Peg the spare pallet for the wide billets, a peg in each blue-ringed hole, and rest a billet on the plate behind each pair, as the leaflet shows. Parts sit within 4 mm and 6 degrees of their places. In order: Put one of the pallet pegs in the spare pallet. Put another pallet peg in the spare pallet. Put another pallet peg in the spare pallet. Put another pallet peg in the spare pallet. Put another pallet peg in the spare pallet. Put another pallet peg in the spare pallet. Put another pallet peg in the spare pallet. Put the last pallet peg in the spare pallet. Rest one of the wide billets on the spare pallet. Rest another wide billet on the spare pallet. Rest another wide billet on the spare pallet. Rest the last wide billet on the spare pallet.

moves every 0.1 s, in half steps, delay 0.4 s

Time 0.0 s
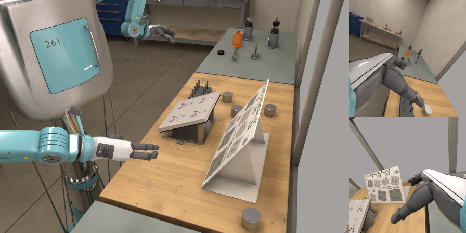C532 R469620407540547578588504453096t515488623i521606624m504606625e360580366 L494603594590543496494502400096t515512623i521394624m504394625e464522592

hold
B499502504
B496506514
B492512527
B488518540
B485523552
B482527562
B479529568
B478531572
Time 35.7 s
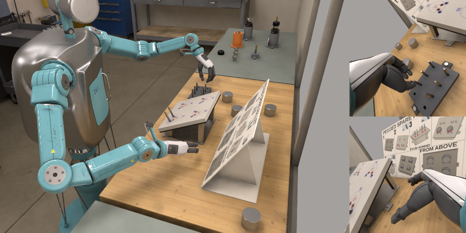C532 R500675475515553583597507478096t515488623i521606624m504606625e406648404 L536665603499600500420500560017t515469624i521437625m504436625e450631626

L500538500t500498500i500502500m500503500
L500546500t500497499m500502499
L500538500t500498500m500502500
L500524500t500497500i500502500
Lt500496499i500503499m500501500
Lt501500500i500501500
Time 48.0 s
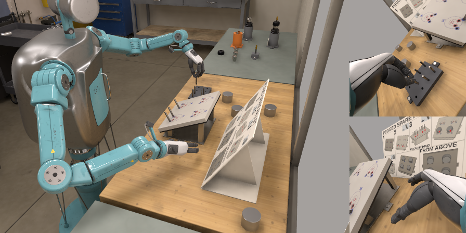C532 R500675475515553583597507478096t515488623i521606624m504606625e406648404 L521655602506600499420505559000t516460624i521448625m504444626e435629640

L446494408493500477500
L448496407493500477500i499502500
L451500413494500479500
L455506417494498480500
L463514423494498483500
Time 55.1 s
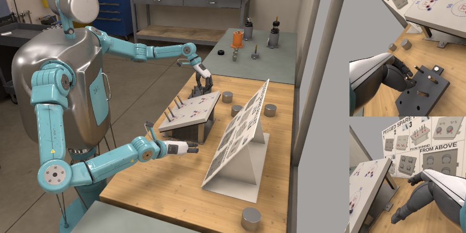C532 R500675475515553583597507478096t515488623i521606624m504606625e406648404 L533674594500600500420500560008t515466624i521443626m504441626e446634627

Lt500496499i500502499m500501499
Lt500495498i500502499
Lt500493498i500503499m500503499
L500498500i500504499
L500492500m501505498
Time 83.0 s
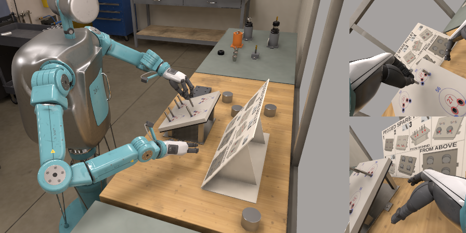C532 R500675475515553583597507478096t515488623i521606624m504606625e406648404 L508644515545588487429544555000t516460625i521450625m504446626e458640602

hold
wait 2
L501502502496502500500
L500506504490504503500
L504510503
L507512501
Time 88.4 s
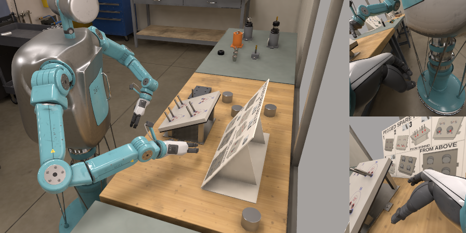C532 R500675475515553583597507478096t515488623i521606624m504606625e406647404 L438708556458591499501501600017t515469624i521437626m504437626e424646634

L483576471501504502500e506534450
L485564476
L483556480
L482552482
L483550484
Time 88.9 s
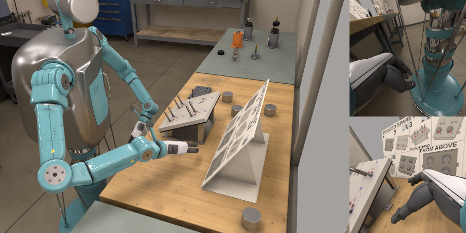C532 R500675475515553583597507478096t515488623i521606624m504606625e406648404 L433733546453588504509500600017t515469624i521437626m504437626e426659618

L486544485
L487536488
L494522492
hold
hold
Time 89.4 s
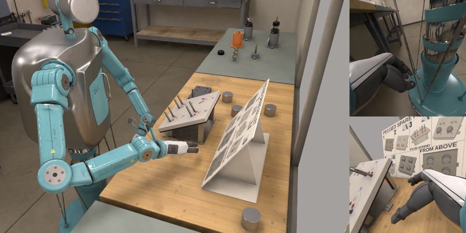C532 R500675475515553583597507478096t515488623i521606624m504606625e406648404 L429748541453588504509500600017t515469624i521437626m504437626e424665608

L501500502500502500500
hold
hold
L506478508
L512452519
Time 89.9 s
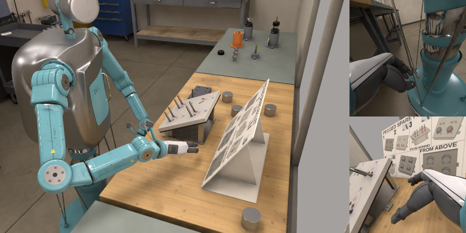C532 R500675475515553583597507478096t515488623i521606624m504606625e406648404 L427752539453588504510500600017t515469624i521437626m504437626e423666606

L520426530502498499500
L521412536502496499500
L522404543501494497500
L519402546501490497500e499444577
L517402547502486495500
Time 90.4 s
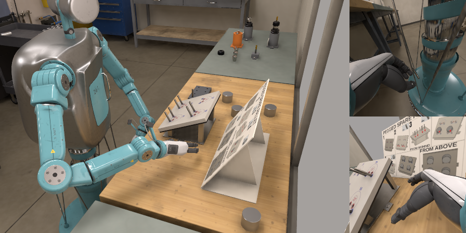C532 R500675475515553583597507478096t515488623i521606624m504606625e406648404 L430743543454588505510500600017t515469624i521437626m504437626e424662613

L514404549504484494500
L515404551504482494500
L517404552504480494500
L524404551504480494500
L528406551503482492500
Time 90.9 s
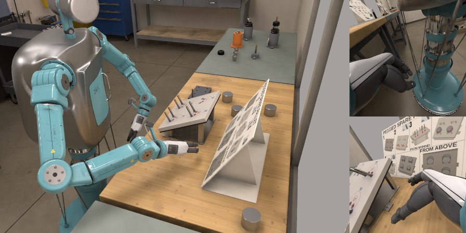C532 R500675475515553583597507478096t515488623i521606624m504606625e406647404 L435720554458591502501498600017t515469624i521437626m504437626e424651630

L534410552503482492500
L540412552504480494500
L546416551505480493500
L553420551504480491500
L558422551503480492500
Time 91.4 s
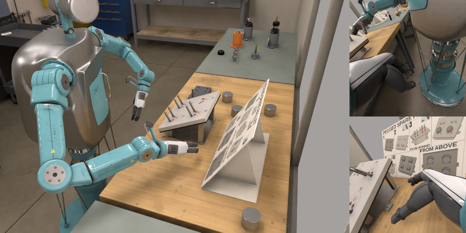C532 R500675475515553583597507478096t515488623i521606624m504606625e406648404 L442692568466594498482495598017t515469624i521437626m504437626e417627649

L561426550503480492500
L566428549504482491500
L569430548504482491500
L571434547504480491500
L575438545504478491500
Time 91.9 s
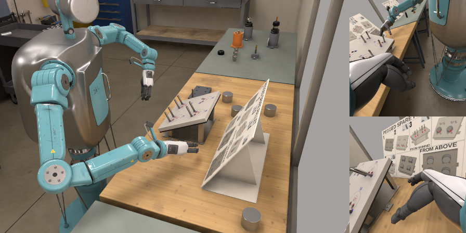C532 R500675475515553583597507478096t515488623i521606624m504606625e406648404 L457671581473596496464494593017t515469624i521437626m504437626e412611655

L583444539506478490500
L590454530505476488500
L599470517505474488500e550524483
L602488506507472487500
L601508491507474487500
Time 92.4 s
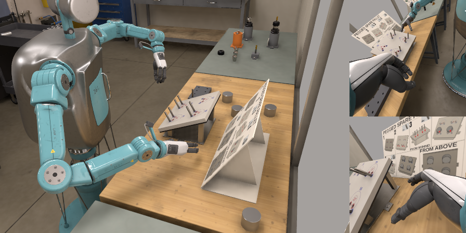C532 R500675475515553583597507478096t515488623i521606624m504606625e406648404 L477654593483598496447494584017t515469624i521437626m504437626e414608654

L597526479506474486500
L590538474506476486500
L577544474505480488500
L557548480504486491500
L536548486504490494500
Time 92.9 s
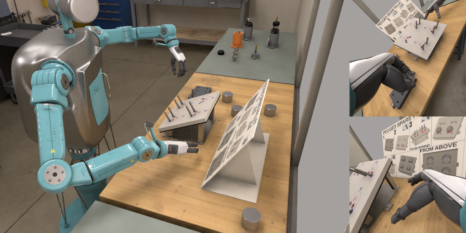C532 R500675475515553583597507478096t515488623i521606624m504606625e406647404 L504652593494600498428497569017t515469624i521437626m504437626e430616647

L515536494
L504520498
hold
hold
hold
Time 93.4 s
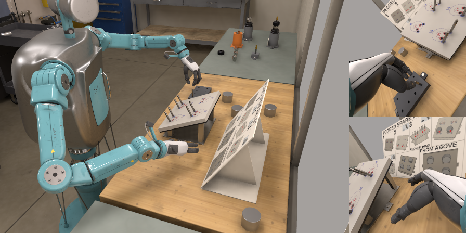C532 R500675475515553583597507478096t515488623i521606624m504606625e406647404 L517663589500600500420500560017t515469624i521437626m504437626e437624641

L500520500
L502538499t500498500i500502500m500502500
L502546499t501496499i500503499m500502499
L501542502t500498500i500502500m500502500
L500526500t500497499i500503499m500501499
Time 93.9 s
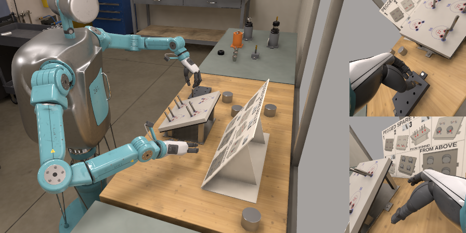C532 R500675475515553583597507478096t515488623i521606624m504606625e406647404 L517666589500600500420500560017t515469624i521437626m504437626e437624640

Lt500497499i500503499m500501499
Lt500501500i500501500m500501500
Lt500498500i500501500m500501500
Lt500499501i500502501m500503501
Li500504501m500504501
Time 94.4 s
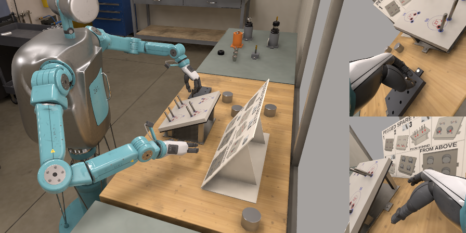C532 R500675475515553583597507478096t515488623i521606624m504606625e406647404 L517674589500600500420500560010t515465623i521441624m504439624e436627639

Lt500498501m500504501
Lt500497501i500506500m500505500
Lt500496500i500506499m500506499
Lt500495500m500506500
L500498500t500497499m500501499
L500492500t500494498i499503499m500501499
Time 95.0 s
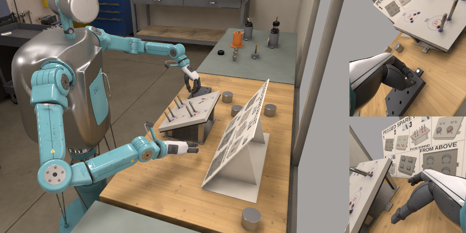C532 R500675475515553583597507478096t515488623i521606624m504606625e406647404 L517674589500600500420500560004t515463625i521445626m504444626e436627639

L500474500
L498454501t500494498i500504499m501504498
L492432502498502501500t499496499i500502499
L479414504496504502500t499497499i500501500e495460521
L454416510493508504500
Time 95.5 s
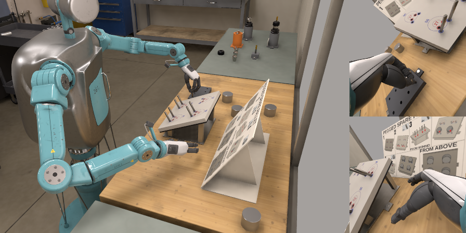C532 R500675475515553583597507478096t515488623i521606624m504606625e406647404 L517671589500600500420500560000t516460624i521450625m504445626e437627640

L429428516490510503500
L409448520487514505500t499496499
L398466521485516506500
L394486516483518506500t499495498i500501499
L392502508483518506500
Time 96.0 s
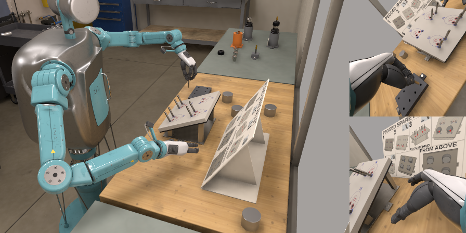C532 R500675475515553583597507478096t515488623i521606624m504606625e406648404 L508652591499600496423502564000t516460624i521451625m504445626e431617647

L395520497483518506500
L399536487483518506500
L406552479483518506500
L415562474483516506500
L423570468485514506500t499497499
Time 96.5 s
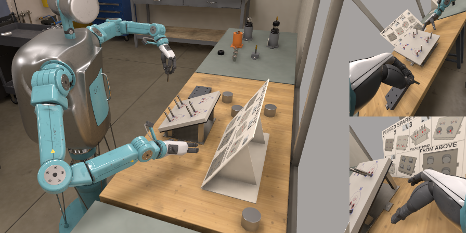C532 R500675475515553583597507478096t515488623i521606624m504606625e406648404 L481649593493598483433508574000t516460624i521451624m504445626e408601656

L428574465487514505500i500500501
L433578462487514505500
L439582459487514505500t498497499
L445584458488514504500
L450586458488514504500
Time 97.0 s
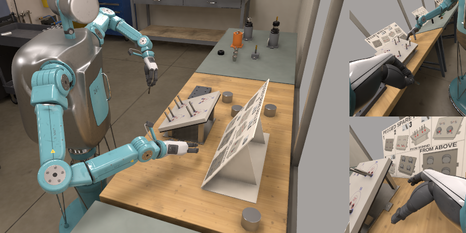C532 R500675475515553583597507478096t515488623i521606624m504606625e406648404 L458665586485595471444516581000t516460624i521451625m504445626e401594657

L456590457488514504500t499496499i500501499
L462594457488514504500t499495499m500505498
L470596455488514504500
L476596454488512504500i500500499e524596468
L481596454488512504500e522594460
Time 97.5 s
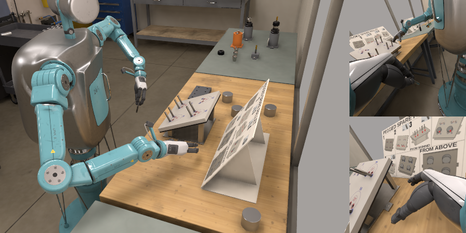C532 R500675475515553583597507478096t515488623i521606624m504606625e406648404 L443688575478590463454524585000t515460624i521451625m504445626e406609656

L483596455488514504500e518596452
L483598455488512504500t501493498e514594444
L484596456490512503500
L484590459492510502500
L484582463495508503500
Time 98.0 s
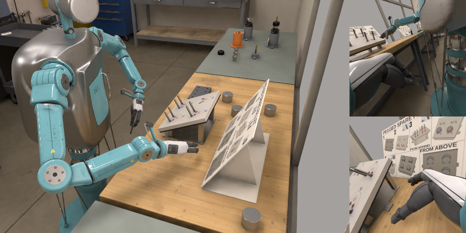C532 R500675475515553583597507478096t515488623i521606624m504606625e406648404 L436713562469584456463532587000t514462625i521455624m504446626e411635646

L482574469496506502500
L482566473496506500500
L481556476
L483548480
L480544483
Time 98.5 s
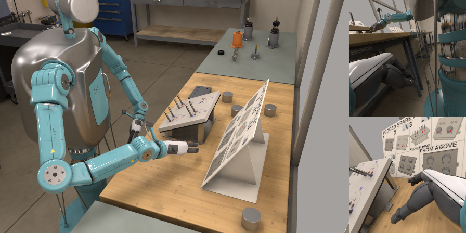C532 R500675475515553583597507478096t515488623i521606624m504606625e406647404 L431736552463580452470538587000t514462625i521454624m504446626e413656629

L480542483e501522463
L481540485e504520464
L485534488e501518466
L489520492e498512479
Le499504494
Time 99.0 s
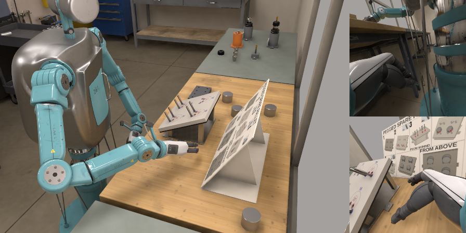C532 R500675475515553583597507478096t515488623i521606624m504606625e406647404 L426750546462579451471540587000t514462625i521454624m504446626e411664617

hold
hold
L501502502501490506500
L500504504499480512500e470508495
L496506505498474514500
L495506503498474514500
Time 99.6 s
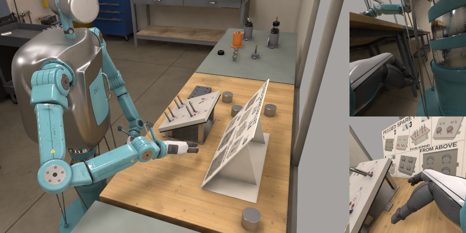C532 R500675475515553583597507478096t515488623i521606624m504606625e406648404 L424754544462579452471540587000t514462625i521454624m504446626e411667612

L497504504498474514500e464506496
L497504504498474514500
L495504503498474514500e461504493
L496504502500474513500
L495504498500484509500e472504490
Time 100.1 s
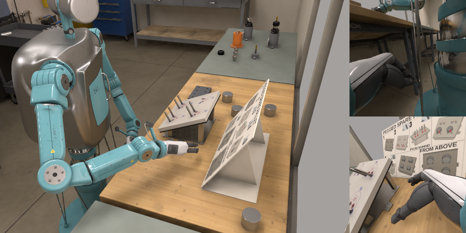C532 R500675475515553583597507478096t515488623i521606624m504606625e406648404 L423755545464575444451536580000t514462625i521455624m504446626e403668611

L497504495
L499504494
L499504494
L498502492
L499500489
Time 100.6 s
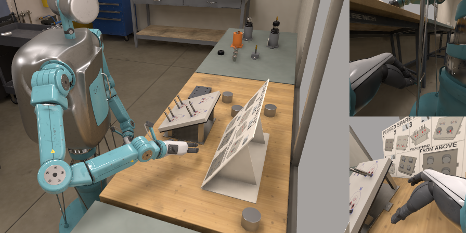C532 R500675475515553583597507478096t515488623i521606624m504606625e406648404 L422756545467570437433530568000t514462625i521454624m504446626e396669609

L500500487
L500500487
L498500487
L498500487
L499500485
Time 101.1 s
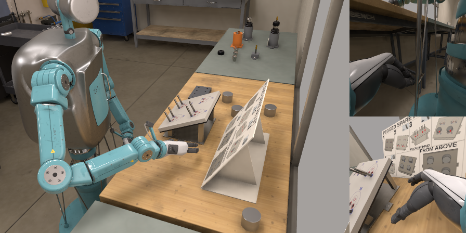C532 R500675475515553583597507478096t515488623i521606624m504606625e406648404 L422757543467570437433530568000t514462625i521454624m504446626e396670607

L499500485
L500500487
L499500489
L499500494
hold
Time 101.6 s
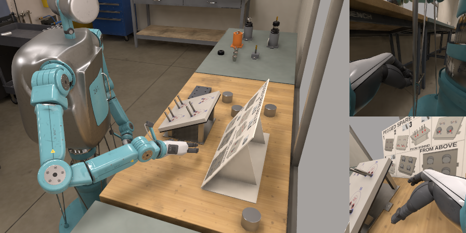C532 R500675475515553583597507478096t515488623i521606624m504606625e406648404 L422757539467570437434530568000t514462625i521454624m504446626e395671606

hold
L499500494500498500500
L499502489499496503500
L500502487500496504500
L500500487499496503500
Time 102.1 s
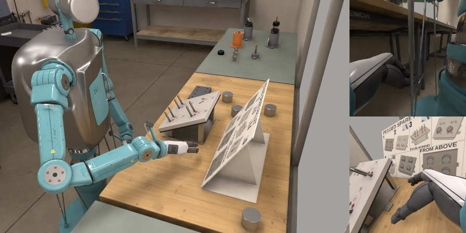C532 R500675475515553583597507478096t515488623i521606624m504606625e406648404 L421757537467570437434530568000t514462625i521454624m504446626e395671605

L497500486499496503500
L498500487499496503500
L500500487499496503500
L500500487500496504500
L498502487500496504500
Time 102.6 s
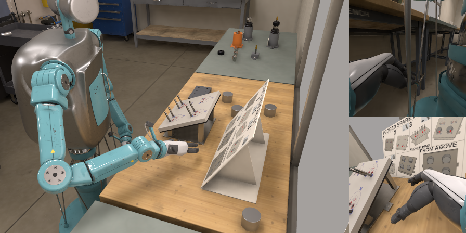C532 R500675475515553583597507478096t515488623i521606624m504606625e406648404 L421757534468569436431529566000t514462625i521454624m504446626e394671603

L498502487499496503500
L498502487499496503500
L499500489499496503500
L500500496
L502498504
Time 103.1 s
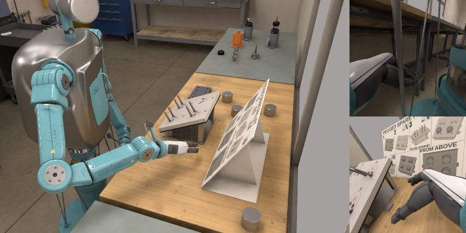C532 R500675475515553583597507478096t515488623i521606624m504606625e406648404 L421757531467568434428527564000t514462625i521454624m504446626e393672601

L506490517
L513482525
L524480517506508499500
L532478501512516496500
L529482487515524494500
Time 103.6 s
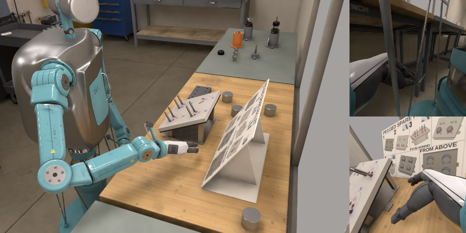C532 R500675475515553583597507478096t515488623i521606624m504606625e406648404 L421757530468567433426526562000t514462625i521454624m504446626e393672602

L518488477518528495500e564488524
L513490473520530494500
L513492473520530494500
L508494471518530495500
L503498471517530498500
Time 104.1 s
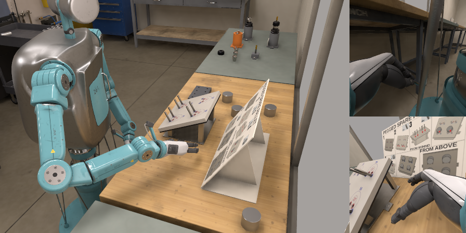C532 R500675475515553583597507478096t515488623i521606624m504606625e406648404 L427752531462574444435522573000t514462625i521454624m504446626e402669610

L501498470517528498500
L501498470517528498500
L498500474516530501500
L496502479515530503500
L493502481515530503500
